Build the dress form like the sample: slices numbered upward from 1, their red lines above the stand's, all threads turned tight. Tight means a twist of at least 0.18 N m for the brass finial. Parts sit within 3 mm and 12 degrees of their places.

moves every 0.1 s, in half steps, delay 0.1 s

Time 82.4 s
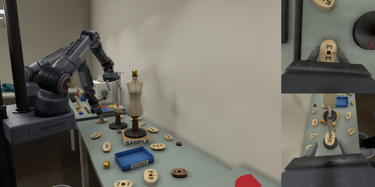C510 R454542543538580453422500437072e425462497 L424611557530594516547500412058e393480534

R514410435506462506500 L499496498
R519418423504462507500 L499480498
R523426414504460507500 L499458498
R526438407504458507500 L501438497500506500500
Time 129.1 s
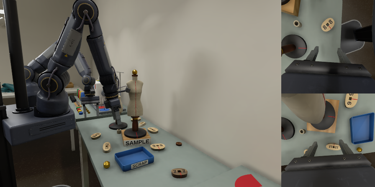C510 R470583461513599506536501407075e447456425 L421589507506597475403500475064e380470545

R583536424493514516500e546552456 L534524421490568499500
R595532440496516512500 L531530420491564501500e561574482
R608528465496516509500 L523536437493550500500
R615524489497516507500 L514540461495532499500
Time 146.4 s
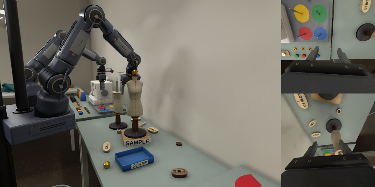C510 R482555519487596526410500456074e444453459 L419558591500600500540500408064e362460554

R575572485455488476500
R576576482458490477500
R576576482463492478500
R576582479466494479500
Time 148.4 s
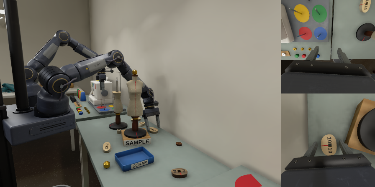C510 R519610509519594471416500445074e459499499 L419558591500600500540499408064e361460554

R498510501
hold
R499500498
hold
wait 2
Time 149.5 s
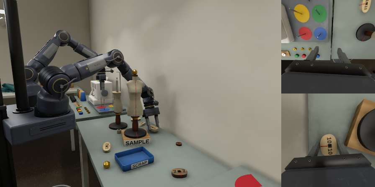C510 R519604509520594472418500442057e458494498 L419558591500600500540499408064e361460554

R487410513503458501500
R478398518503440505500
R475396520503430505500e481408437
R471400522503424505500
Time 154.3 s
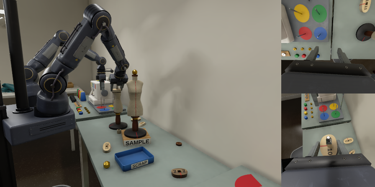C510 R456549536475576559592500539057e452458440 L419558591500600500540499408064e362460554

hold
hold
R497498499499500498518 L489500509500494500500
L476498519501484502500
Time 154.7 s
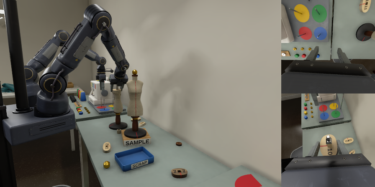C510 R456549535475577559592500539057e452458440 L419558592500600500541500409064e361460554

L460498534501470502500
L449498543502458499500
L448498546502454499500
R498496497 L456498539500460500500
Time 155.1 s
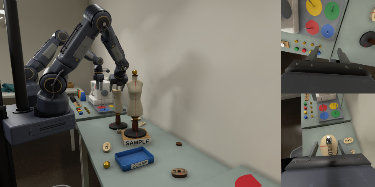C510 R456549535475577559592500539075e452457440 L409558600500600501565500424064e358459555

R505486485 L465498528500474500500
R506480471500502500500 L477498516500486500500
R494490459493506497500
R478508452482512494500
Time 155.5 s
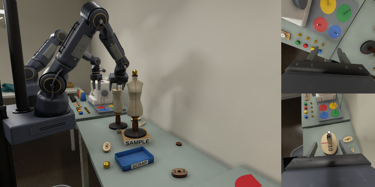C510 R456547530477578558593500537075e448455436 L404558605500600500575500433064e356459557

R462530448470518490500
R447548443462522491500
R445552447460524492500
R447556450460526496500
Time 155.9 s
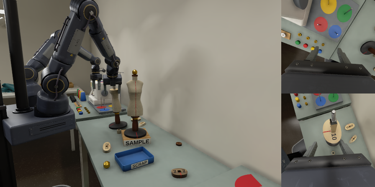C510 R448555519492591540598500521075e438448440 L404558605500600500574501433064e356459557

R456554461463530497500
R455556460463534497500
R451564457462540499500
R446570458466546502500 L497498499
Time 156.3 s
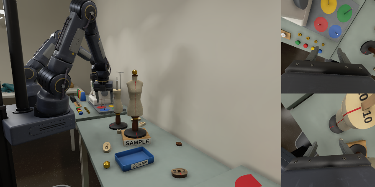C510 R438567511500599515600500497075e434447455 L404558605500600500574501433064e356459557

R447570462472542503500
R451562469480534502500
R463546478489520502500
R478526487498508501500
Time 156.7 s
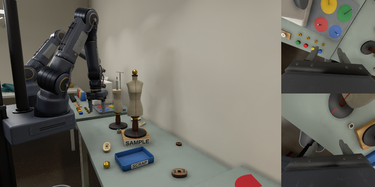C510 R429581504501600500596499472075e431450474 L404558605500600500574500433064e356459557

R489512493
hold
hold
hold
hold
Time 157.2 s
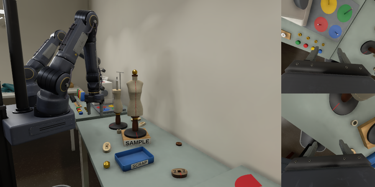C510 R427582503500600500596500471075e430451475 L404558605500600500574500433064e356459557

hold
L501500497
hold
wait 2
B500498496
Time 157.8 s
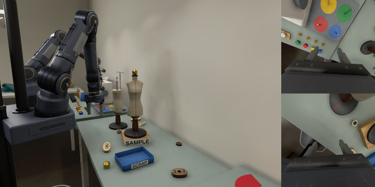C510 R427582503500600500596500471075e430451475 L404558605500600500574500433064e356459557

B501491484
R501500497 B503481467
B504472451
B504466440
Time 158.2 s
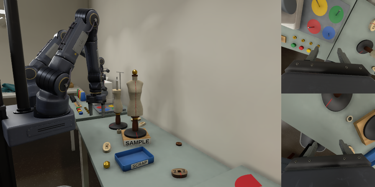C510 R436582492501600500593499463075e437451464 L422558596500600500568500427064e371459552

B504463435
B504463435
B504467441
B504473450
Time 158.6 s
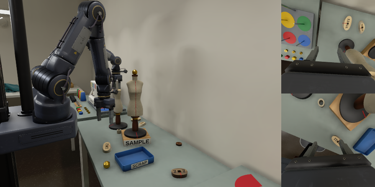C510 R452583466500600500584500446075e447451439 L458558570500600501553501415064e398459537

B503481464
B501491483
hold
hold
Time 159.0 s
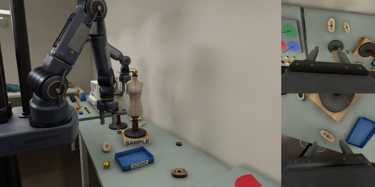C510 R456582456500600500580500440075e449451429 L469558560500600501547501412064e408459531

hold
L501498497
hold
hold
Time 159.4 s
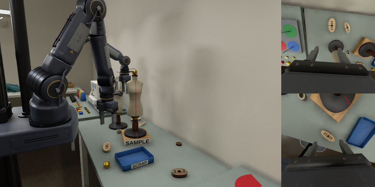C510 R456582457500600500580500440075e449451430 L469558560500600500547500412064e407459531

hold
L507510500501510497538
L518524503500522496500
L529542508501542495500
L538556509504560491500
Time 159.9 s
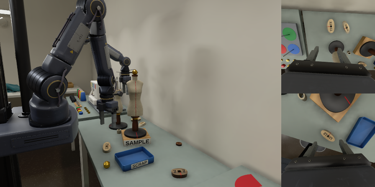C510 R456582457500600500580500440075e449451430 L472561561502600500537500407064e410463534

L540562508502568487500
L537560508501572486500
L532556506500570484500
L530556503497570483500
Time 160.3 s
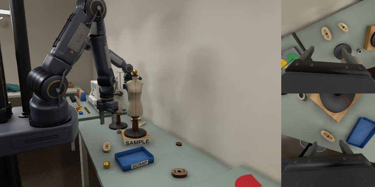C510 R456582457500600500580500440075e449451430 L480575563510599498486500401102e414472543

L527556502494568483500
L526554501491566482500
L525560499489566481500
L522564498488560484500
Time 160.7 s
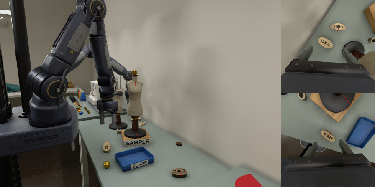C510 R456582457500600500580500440075e449451430 L486587563519597485440500420102e414487555

L515560498488548488500
L508548498493532492500
L502538499497516495500
L499528498
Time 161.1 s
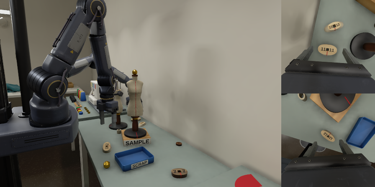C510 R456582457500600500580500440075e449451430 L489600563519594472418500443102e415502561

L499514498500500500500
hold
hold
hold
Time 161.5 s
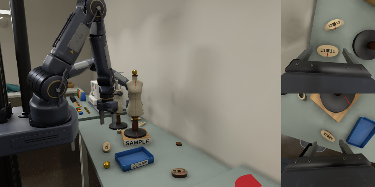C510 R456582457500600500580500440075e449451430 L489603563519594472418500443102e416503561

hold
R498510497500512500535 L499512498
R497522495499526503500 L499528498
R496536493498544504500 L497536499
R495546491498562504500 L499534498500500500481
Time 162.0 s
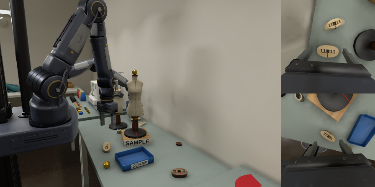C510 R456586456499600499572500430082e451453435 L489607563519594472418500443102e417507562

R492550491498572501500 L499522498
R490550492501572497500 L499512498
R493544492501554495500
R494538494501536495500
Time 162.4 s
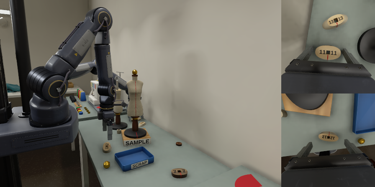C510 R454597455499600499529500404110e452461449 L490611563519594472418500443088e417510562

R495532496501518497500
R498526497
hold
L499496498
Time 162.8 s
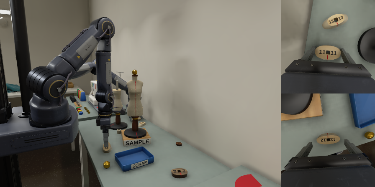C510 R454603454500600500517500401110e454466455 L490611563519594472418500443085e417509562

R498500501 L499480498
L498460497
L498438497500494500500
R499498498 L498420497500486500500
